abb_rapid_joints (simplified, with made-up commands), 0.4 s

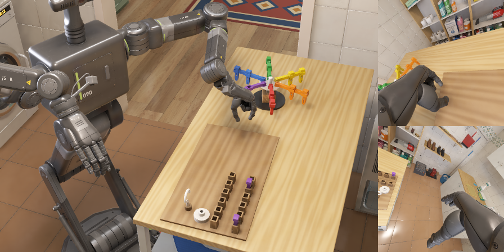R joints -14 135 31 114 106 -55 49, 432 -256 378, 0 0 -100, 100 0 0, 96, tips 15 -12 123, 21 106 124, 4 106 125, -13 107 122, -28 104 102. L joints 89 77 -99 127 47 -89 115, 397 393 133, 11 -7 -99, -51 -86 0, 17, tips 15 -24 124, 15 -70 125, 7 -43 74, -10 -40 66, -22 -40 59. Torso joints 374. Base. Camera 1416 -774 1352, -58 51 -63, 68 73 -3
T_ROB_R: MoveAbsJ [-13.5,134.7,30.7,114.1,106.4,-54.7,49.3], v10, fine, tool0;
T_ROB_R: g_MoveTo 96.0;
T_ROB_R: Set_thumb [14.9,-12.0,123.1];
T_ROB_R: Set_index [21.1,105.6,124.2];
T_ROB_R: Set_middle [3.9,106.3,125.3];
T_ROB_R: Set_ring [-12.5,106.7,121.6];
T_ROB_R: Set_little [-28.1,104.4,102.2];
T_ROB_L: MoveAbsJ [88.7,77.5,-99.0,126.7,46.5,-89.1,114.6], v10, fine, tool0;
T_ROB_L: g_MoveTo 17.2;
T_ROB_L: Set_thumb [15.0,-24.3,124.2];
T_ROB_L: Set_index [15.2,-69.7,125.5];
T_ROB_L: Set_middle [6.6,-43.2,74.0];
T_ROB_L: Set_ring [-9.8,-40.2,65.8];
T_ROB_L: Set_little [-21.8,-39.5,59.0];
Set_torso [374.3];
Set_base [0.0,0.0,0.0];

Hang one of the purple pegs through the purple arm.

T_ROB_R: MoveAbsJ [-13.7,134.4,31.3,113.9,106.4,-55.3,49.2], v10, fine, tool0;
T_ROB_L: MoveAbsJ [91.3,55.7,-101.6,110.0,49.5,-82.3,103.0], v400, fine, tool0;
T_ROB_L: g_MoveTo 17.4;
T_ROB_L: Set_thumb [14.7,-24.8,124.1];
T_ROB_L: Set_index [15.5,-69.2,125.5];
T_ROB_L: Set_middle [6.5,-44.0,73.3];
T_ROB_L: Set_ring [-9.9,-40.1,65.8];
T_ROB_L: Set_little [-21.4,-39.5,58.4];
Set_torso [372.8];
Set_base [-0.1,0.1,0.0];
